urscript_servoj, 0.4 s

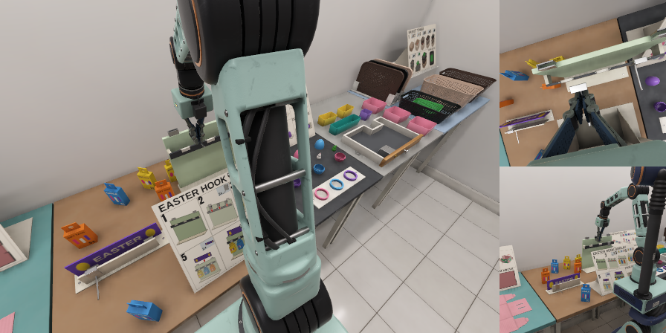R joints 7 16 -3 98 4 53 -12, 552 -75 284, 23 1 -97, 1 -100 0, 3. Torso joints 354. Base. Camera -12 90 694, 60 -40 -70, -55 -83 0
servoj([0.1212, 0.2746, -0.0528, 1.7116, 0.0727, 0.9317, -0.2129])
rq_move(250)
set_torso([0.354])
set_base([0.000, 0.000, 0.0000])

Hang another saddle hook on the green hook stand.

servoj([0.2238, 0.3640, -0.0721, 1.6521, 0.1183, 0.9054, -0.3555])
rq_move(255)
set_base([0.000, 0.000, 0.0002])
